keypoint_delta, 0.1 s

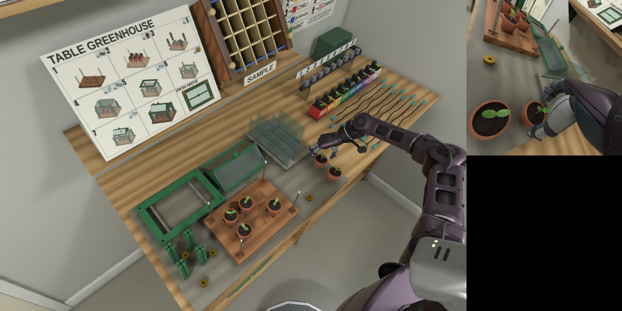R 354 851 646, 0 100 0, -100 0 8, 58, tips 12 4 105, 20 74 105, 5 75 106, -9 34 55, -18 33 50. Base. Camera 926, 1 80 60, 100 -2 0

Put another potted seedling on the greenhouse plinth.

R499518501492500501509500499t500505500i500495500m500495500l500500500 B500500500
